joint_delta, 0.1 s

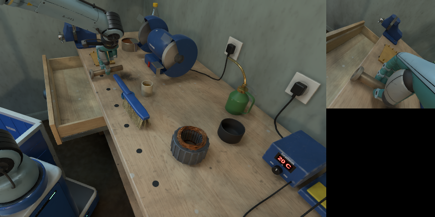R joints -64 -10 23 104 43 56 -95, 363 492 920, 3 3 -100, -71 71 0, 17, tips 17 37 148, 28 71 149, 7 72 149, -12 51 66, -26 50 60. Camera 815 -197 1378, -18 75 -64, 95 30 9

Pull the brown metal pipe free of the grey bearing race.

R503516499476501483483485t504538483i497478491m499483492r501500500l501500500
